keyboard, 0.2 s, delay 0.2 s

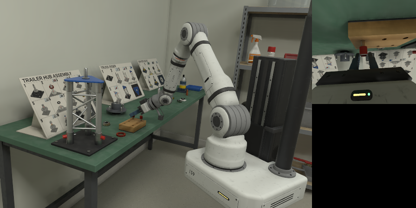R -97 427 1362, -76 57 32, -38 1 -93, 26. Base. Camera 490, 2 26 97, 100 -7 0

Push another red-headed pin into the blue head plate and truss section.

> r1 x25
